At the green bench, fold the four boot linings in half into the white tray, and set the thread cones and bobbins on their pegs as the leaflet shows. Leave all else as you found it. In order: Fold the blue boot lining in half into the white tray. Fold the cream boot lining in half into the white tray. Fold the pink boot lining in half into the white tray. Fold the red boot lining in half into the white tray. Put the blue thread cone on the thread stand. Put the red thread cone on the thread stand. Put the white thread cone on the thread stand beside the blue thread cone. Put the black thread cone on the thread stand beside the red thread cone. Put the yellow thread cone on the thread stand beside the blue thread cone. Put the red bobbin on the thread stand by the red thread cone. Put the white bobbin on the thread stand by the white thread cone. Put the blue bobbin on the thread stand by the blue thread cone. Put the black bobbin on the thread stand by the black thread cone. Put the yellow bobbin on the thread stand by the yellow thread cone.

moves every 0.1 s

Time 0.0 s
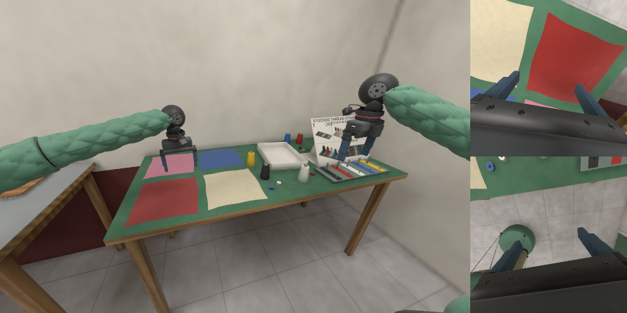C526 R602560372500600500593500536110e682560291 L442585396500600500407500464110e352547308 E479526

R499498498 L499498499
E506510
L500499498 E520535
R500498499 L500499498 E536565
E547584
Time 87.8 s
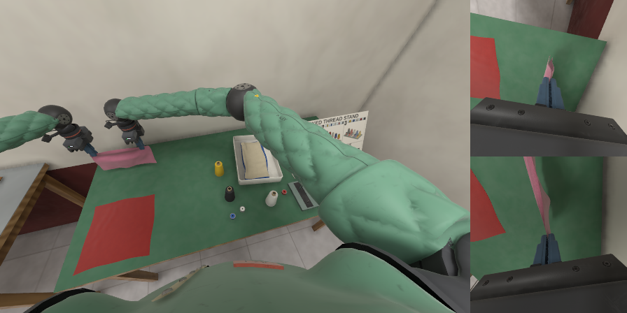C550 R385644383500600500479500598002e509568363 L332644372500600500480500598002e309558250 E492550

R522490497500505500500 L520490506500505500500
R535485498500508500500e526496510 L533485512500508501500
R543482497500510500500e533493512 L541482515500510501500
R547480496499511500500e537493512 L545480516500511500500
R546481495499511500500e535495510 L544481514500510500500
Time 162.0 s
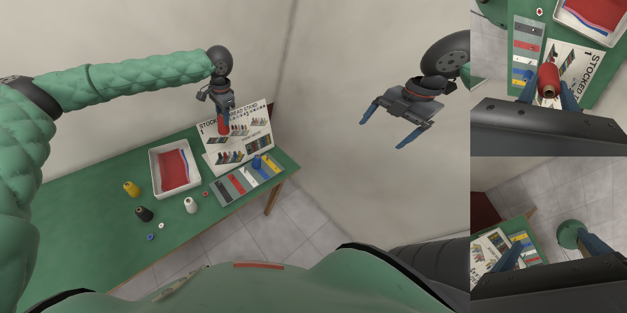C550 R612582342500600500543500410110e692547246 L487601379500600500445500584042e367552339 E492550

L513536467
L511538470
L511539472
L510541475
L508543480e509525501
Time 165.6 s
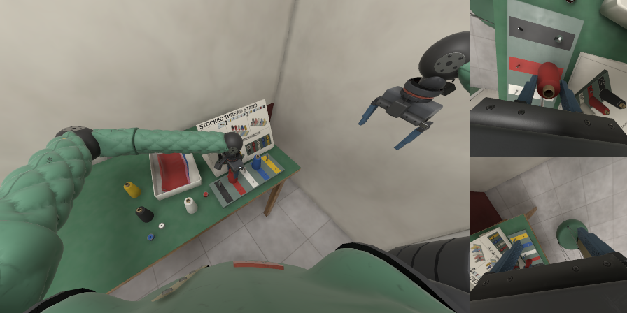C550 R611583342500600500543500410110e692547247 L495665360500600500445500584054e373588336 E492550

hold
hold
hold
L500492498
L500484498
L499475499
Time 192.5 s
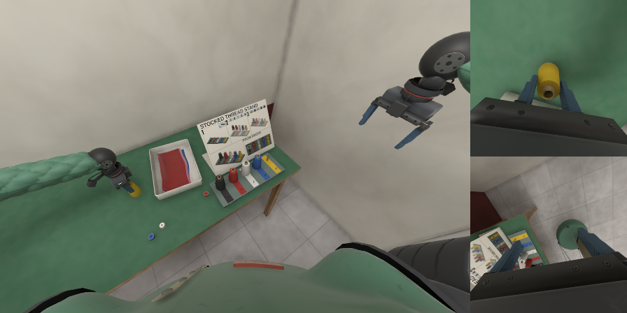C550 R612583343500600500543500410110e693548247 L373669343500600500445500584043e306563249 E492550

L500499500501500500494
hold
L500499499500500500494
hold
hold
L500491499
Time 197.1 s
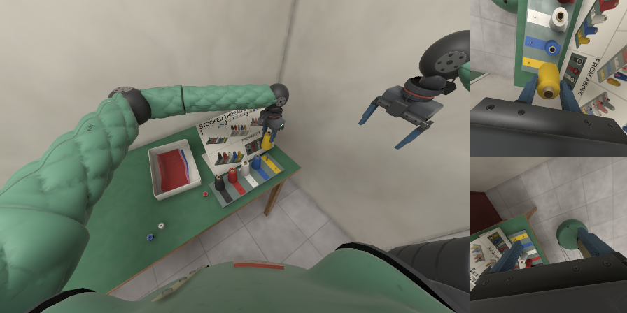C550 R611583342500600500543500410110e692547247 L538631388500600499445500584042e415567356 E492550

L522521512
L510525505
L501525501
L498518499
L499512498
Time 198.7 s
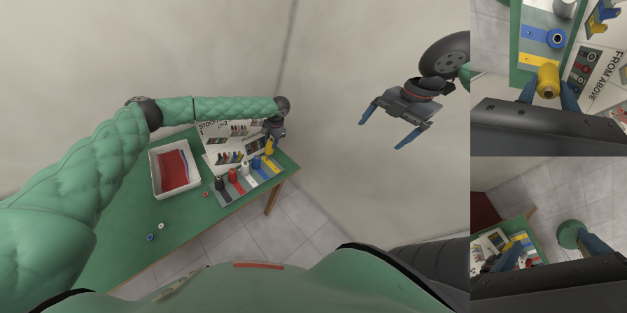C550 R611583342500600500543500410110e692547247 L544645392500600500445500584042e423574355 E492550

L499503499
L499508499
L499511499
L500513499e508507499
L500514498
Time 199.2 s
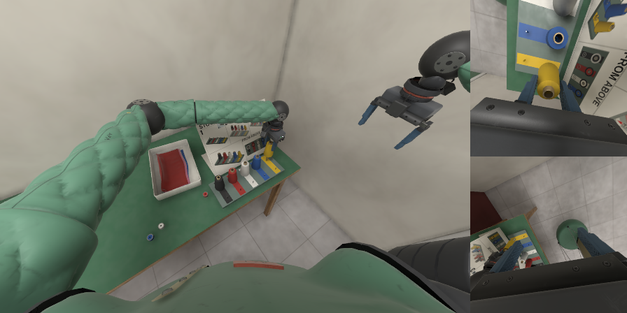C550 R611583342500600500543500410110e692547247 L544651392500600500445500584042e423576355 E492550

L499514498
L498514499
L499514499
L499514499
L499514499
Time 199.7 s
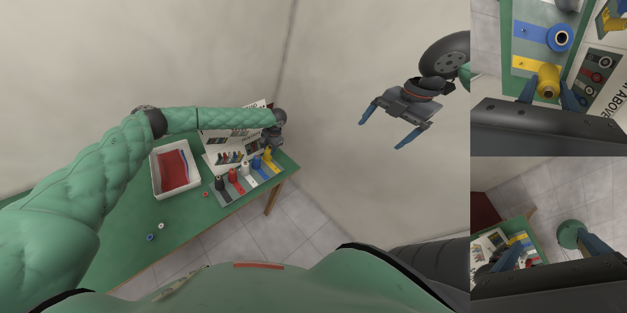C550 R611583342500600500543500410110e692547247 L544660392500600500445500584042e424581354 E492550

L499512499
L499510499
L499506499
L499504499
hold
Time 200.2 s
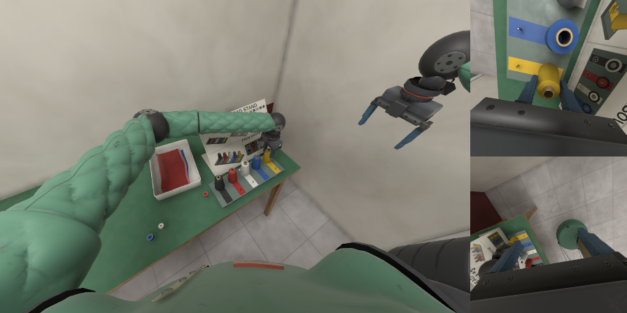C550 R611583342500600500543500410110e691547247 L543665392500600500445500584042e425584353 E492550

hold
hold
hold
L500499498
L501499498
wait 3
L499499499500500500522
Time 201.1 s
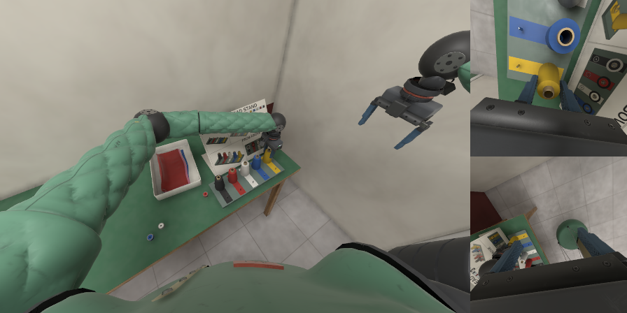C550 R611583342500600500543500410110e692547247 L544665392500600500445500584042e425585353 E492550

hold
hold
hold
hold
hold
L499491499e506495502
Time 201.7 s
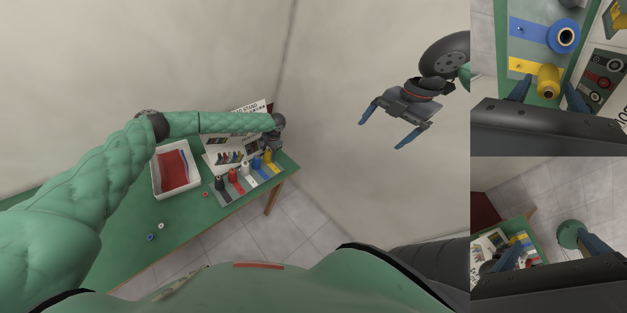C550 R611583342500600500543500410110e691547247 L544665391500600500445500584064e425585353 E492550

L499483499
L499474499
L498469498
L492463495
L484461489e487481503
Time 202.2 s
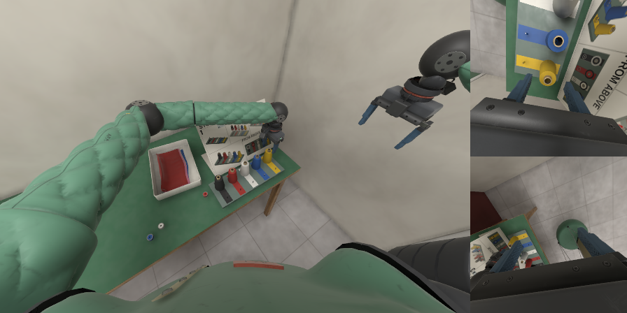C550 R611583342499600500543500410110e691547247 L541649390500600500445500584064e422577354 E492550

L473472482e476485500
L463486477
L458496473
L458498473
L458499473
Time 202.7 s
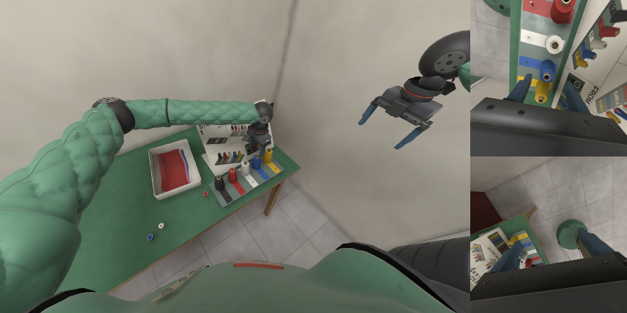C550 R611583342500600500543500410110e692547247 L523644378500600500445500584064e402573352 E492550

L458500473e464499489
L457500472e462498487
L458499473e461499485
L459499474e463500484
L458499473e462500482
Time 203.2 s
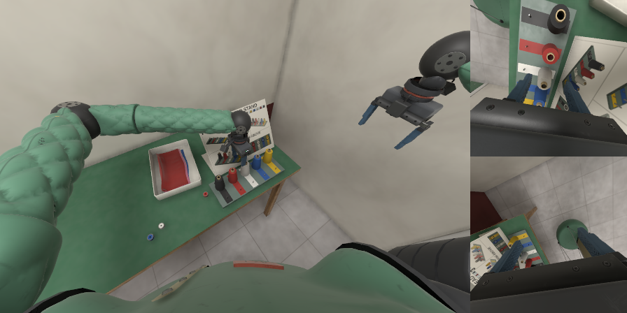C550 R611583342499600500543500410110e692547247 L500644364500600500445500584064e379572344 E492550

L458499473e464499481
L459499474e463500479
L458499473e462498477
L458499473
L459499474
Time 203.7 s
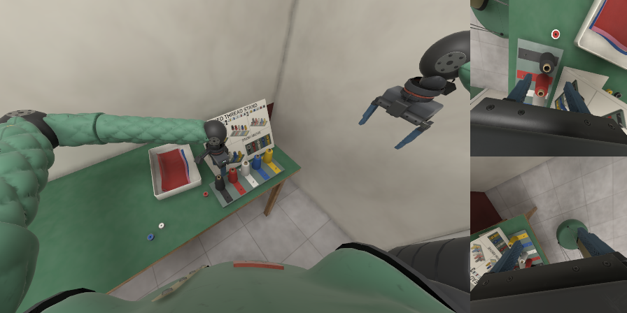C550 R611583342499600500543500410110e692547247 L478644351500600500445500584064e357570331 E492550

L459501473
L461507475
L465516478e472504473
L477529485e485510483
L488539492
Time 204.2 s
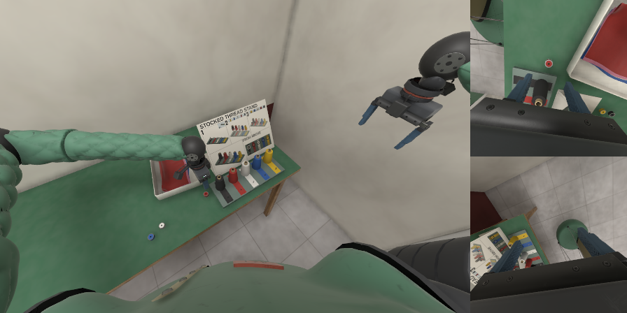C550 R612583342500600500543500410110e693547247 L462654341500600500445500584064e341572316 E492550

L496541497
L499538499
L500530499
L499524498
L499517498
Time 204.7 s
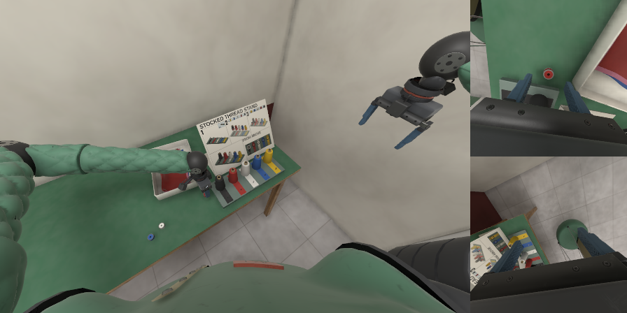C550 R612583342500600500543500410110e693547247 L462672340500600500445500584064e343583314 E492550

L499512499e504506502
L499506500e503501503
hold
hold
hold
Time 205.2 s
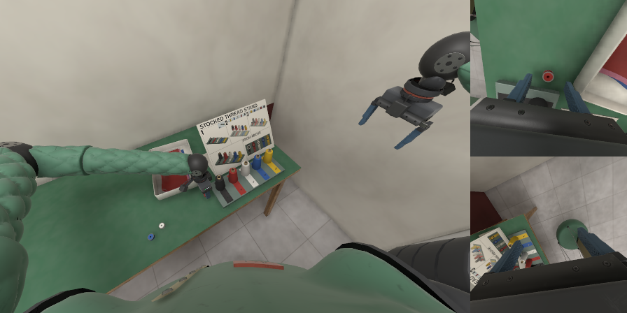C550 R612583342500600500543500410110e693547247 L461674340500600500445500584064e343584314 E492550

L499504498500500500494
L499509498
L500511498
L500511499501500500494
L500510500
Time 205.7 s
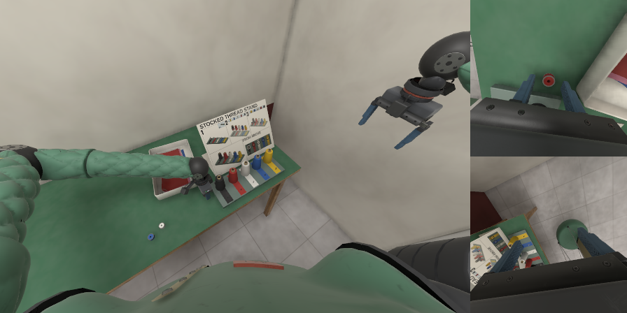C550 R612583342500600500543500410110e693547247 L462680340500600500445500584053e344587314 E492550

L499508499500500500494
L499506499
L499504499500500499494
hold
hold
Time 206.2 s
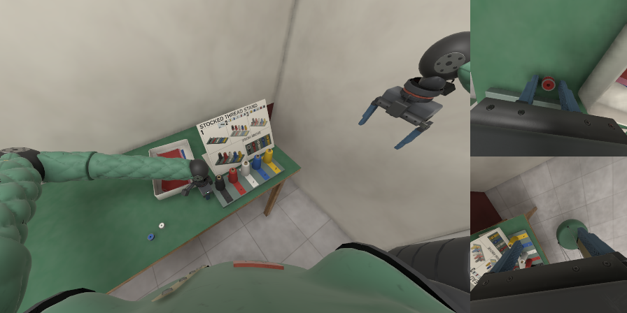C550 R612583342500600500543500410110e693547247 L462683340500600500445500584041e344589313 E492550

L500499499
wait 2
L499499499500500500497
L499499499500500500495
hold
L500498499500500500495
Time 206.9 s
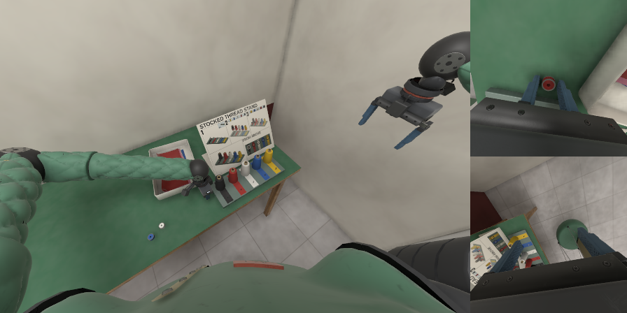C550 R612583342500600500543500410110e693547247 L462683340500600500445500584036e344589313 E492550

hold
L499499499500500500495
hold
L499499499501500500495
hold
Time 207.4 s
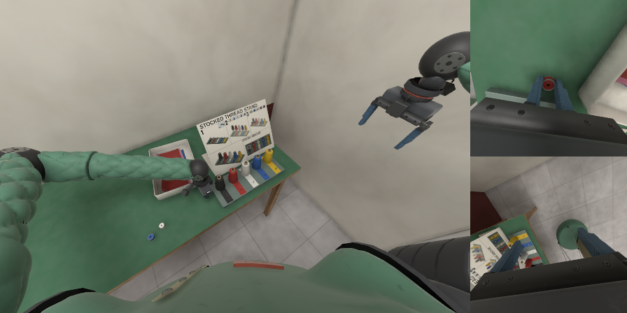C550 R612583342500600500543500410110e693547247 L462683340500600500445500584024e344589314 E492550

L499499499500500500495
hold
L500499499500500500495
hold
hold
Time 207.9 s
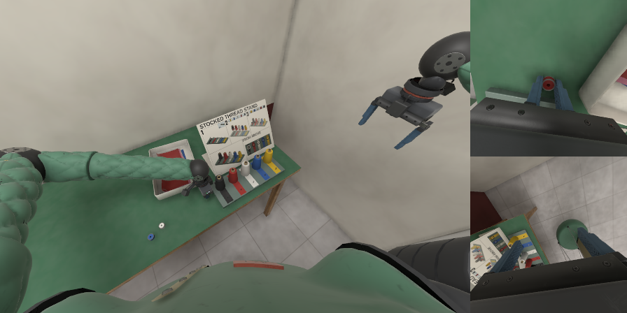C550 R612583342500600500543500410110e693547247 L462683340500600500445500584024e345589314 E492550

hold
L499491499500500500504
L499483499
L500474499500501500500e499486505
L501469498500503500500e499482507
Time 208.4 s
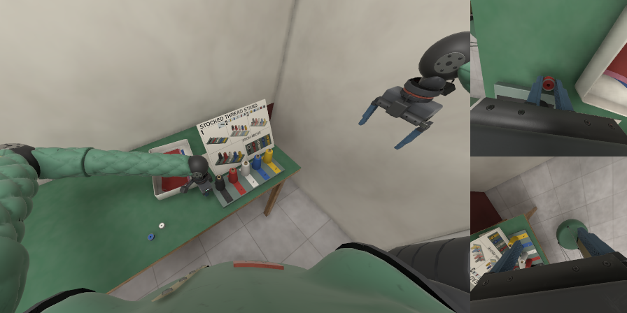C550 R612583342500600500543500410110e693547247 L462675340500600500446500584024e344585314 E492550

L505468495500509500500e502482509
L509472492500515500500e506485511
L512479490500517500500e510487514
L514487488500518500500
L515491487500518500500
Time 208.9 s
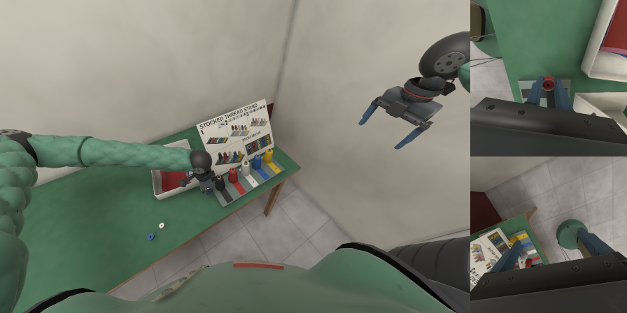C550 R612583342500600500543500410110e693547247 L468663336500600500472500596024e346577319 E492550

L516493487500518500500
L515496489500517500500
L515496490500518500500
L515496492500518500500
L515497494500517500500
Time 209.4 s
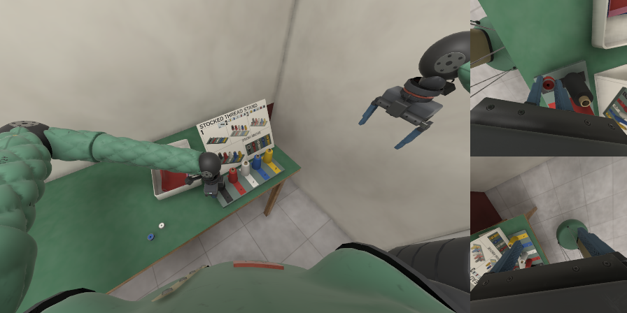C550 R612583342500600500543500410110e692547247 L476662331500600500505500600024e354576327 E492550

L516497496500518499500
L516497498500518499500
L516497500500518500500e521492517
L516497502500517500500
L516498504500517500500
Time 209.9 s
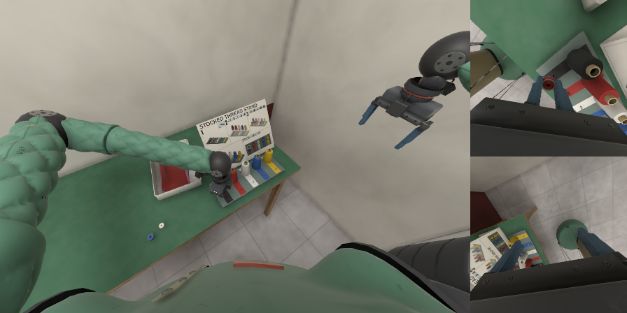C550 R612583342500600500543500410110e692547247 L485661331500600500537500593024e363573334 E492550

L516499506500518500500
L515498508500518500500
L515498509500518500500
L515498510500518499500
L517498510500518499500
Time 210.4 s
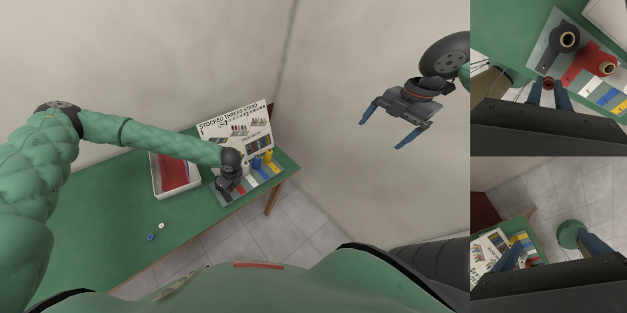C550 R611583342500600500543500410110e692547247 L494660336500600499566500575024e372569341 E492550

L517499512501517500500
L519499513501517500500e526492514
L518501514500515500500
L517504512500512500500
L512508509500507500500
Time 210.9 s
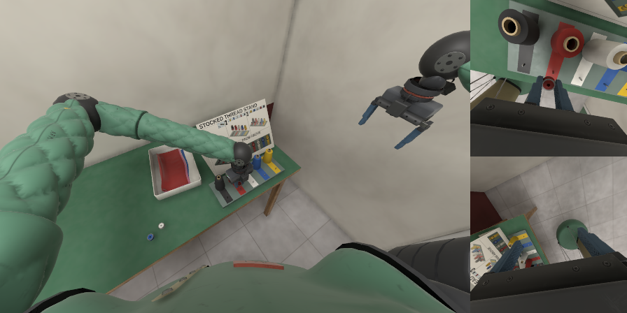C550 R611583342500600500543500410110e692547247 L503662343500600500583500556024e383566347 E492550

L507508506
L503505502
hold
hold
hold
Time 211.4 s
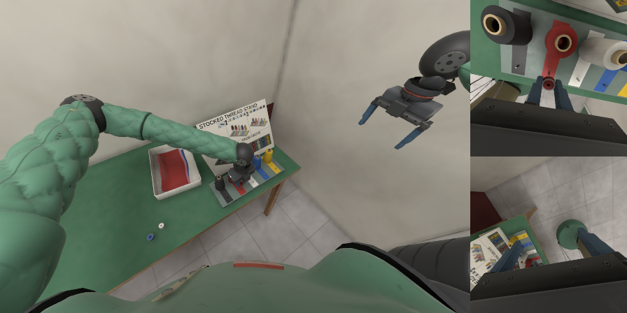C550 R611583342500600500543500410110e692547247 L505664344500600500584500555024e386568347 E492550

L500502499
L500506499
L499509499
L499509499
L499509498
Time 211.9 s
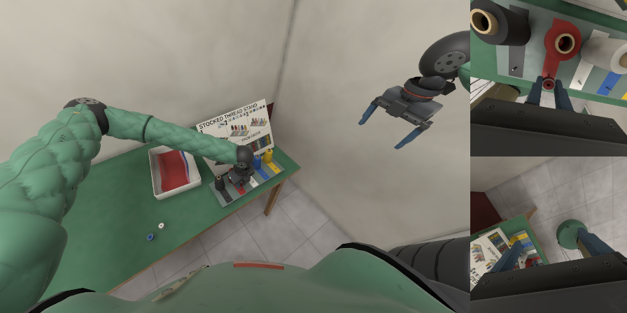C550 R611583342500600500543500410110e692547247 L505669344500600500584501555024e386571347 E492550

L500509498
L500509499
L499510499
L499510499
L499509499
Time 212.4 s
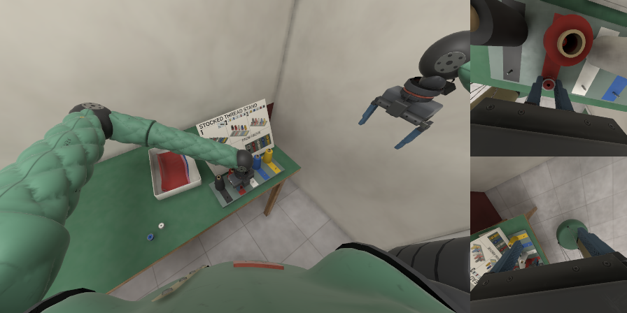C550 R611583342500600500543500410110e692547247 L505675344500600500584500555024e387575347 E492550

L499508499
L499507499
L499504499
L499502499
hold
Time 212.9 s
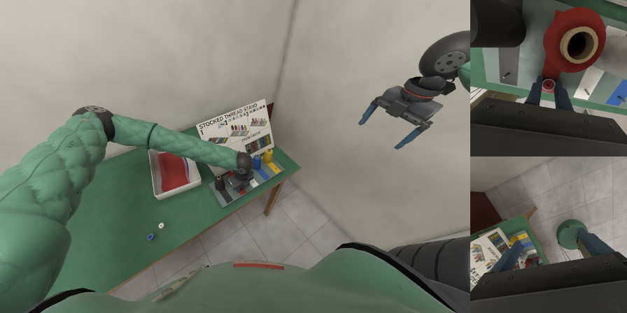C550 R611583342500600500543500410110e692547247 L505678344500600500584501555024e388577346 E492550

hold
hold
L500499499501500500517
hold
hold
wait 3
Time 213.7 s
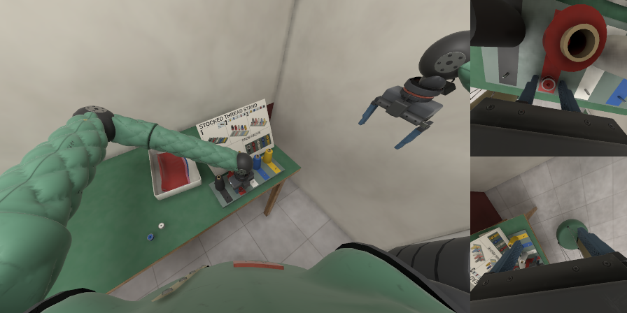C550 R611583342500600500543500410110e692547247 L505678344500600500584500555041e388577346 E492550

L499493499
L499486499e500492502
L498478499e500486503
L495474497e495483502
L484476491
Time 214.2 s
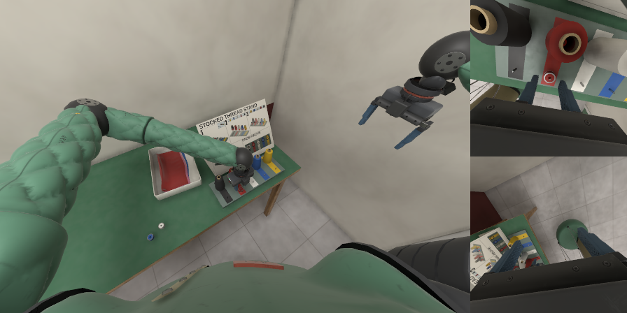C550 R611583342500600500543500410110e692547247 L504669344500600501584500555041e386571347 E492550

L472483486
L462491481
L457497479
L455500477
L455501478e460495477
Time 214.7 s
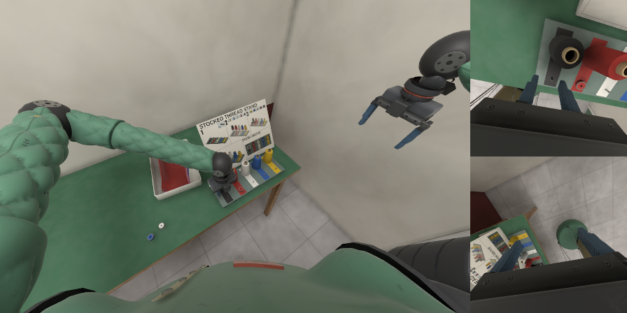C550 R611583342500600500543500410110e692547247 L483666334500600501584500555041e367567338 E492550

L455501478499500500500e462494475
L454501477e461494472
L455501477e460494470
L455500478e461495467
L455500478e462493465
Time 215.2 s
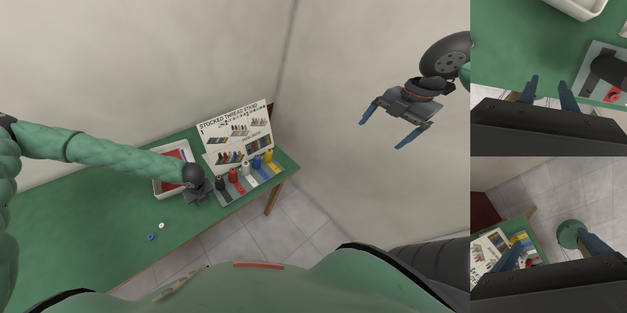C550 R612583342499600500543500410110e693547247 L462667324500600500584500555041e345564322 E492550

L454500477e461493461
L455501478e464492460
L455501478e463491456
L455500478e464491452
L455501477
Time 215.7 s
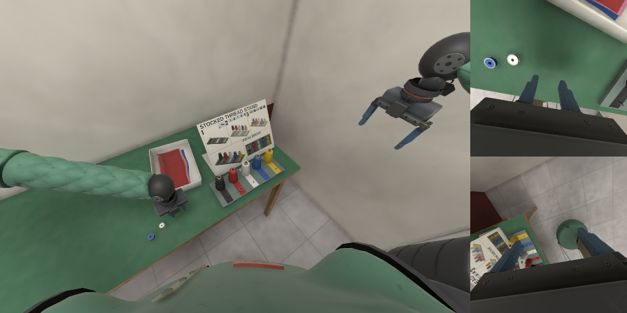C550 R612583342499600500543500410110e693547247 L435668311500600500584500555041e324560297 E492550

L458500479e466502441
L462501482e470512437
L467508483e477515444
L475514487
L484519493
